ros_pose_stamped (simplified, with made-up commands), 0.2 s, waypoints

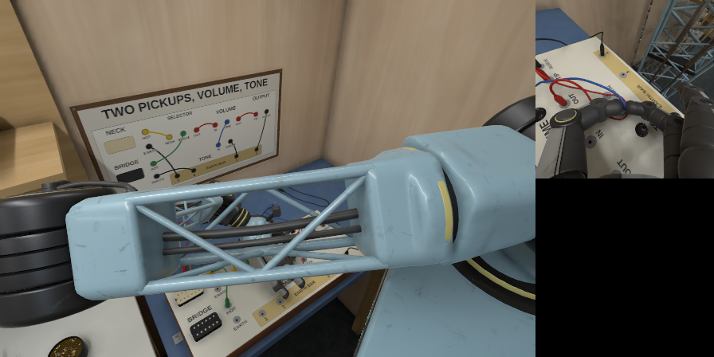R 393 -130 76, -76 -26 -59, -40 91 12, 1, tips 0 -14 159, 30 94 177, 0 10 160, -30 95 176. Base. Camera 182 341 724, 44 -68 -59, -84 -55 2
pose: {position: {x: 0.3926, y: -0.1302, z: 0.0759}, orientation: {x: 0.209, y: -0.868, z: 0.039, w: 0.449}}
gripper: {position: 0.0006}
thumb: {thumb_x: 0.0000, thumb_y: -0.0142, thumb_z: 0.1587}
index: {index_x: 0.0303, index_y: 0.0944, index_z: 0.1766}
middle: {middle_x: 0.0000, middle_y: 0.0097, middle_z: 0.1599}
ring: {ring_x: -0.0303, ring_y: 0.0950, ring_z: 0.1764}
base: {forward: 0.0000, left: 0.0000, turn_left: 0.000}

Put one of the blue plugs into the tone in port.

pose: {position: {x: 0.3956, y: -0.1259, z: 0.0618}, orientation: {x: 0.212, y: -0.869, z: 0.036, w: 0.445}}
gripper: {position: 0.0000}
thumb: {thumb_x: 0.0000, thumb_y: 0.0046, thumb_z: 0.1457}
index: {index_x: 0.0303, index_y: 0.0943, index_z: 0.1767}
middle: {middle_x: 0.0000, middle_y: -0.0187, middle_z: 0.1387}
ring: {ring_x: -0.0303, ring_y: 0.0941, ring_z: 0.1764}
base: {forward: -0.0004, left: 0.0000, turn_left: 0.000}
